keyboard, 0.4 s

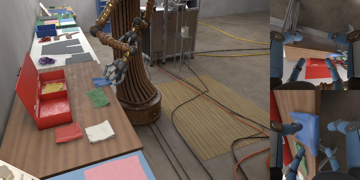R -222 728 1426, -66 71 -23, 71 50 -50, 99, tips 0 -59 179, 59 0 179, 0 59 179, -59 0 179. L -110 640 1873, -43 81 -41, 90 42 -12, 99, tips 0 60 179, 59 0 179, 0 -59 179, -60 0 179. Base. Camera 1599, -2 51 86, 100 3 0

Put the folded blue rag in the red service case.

R> a29 f1 s10 x8 thumb 0 4 0 index -3 0 0 middle 0 -4 -1 ring 3 0 0
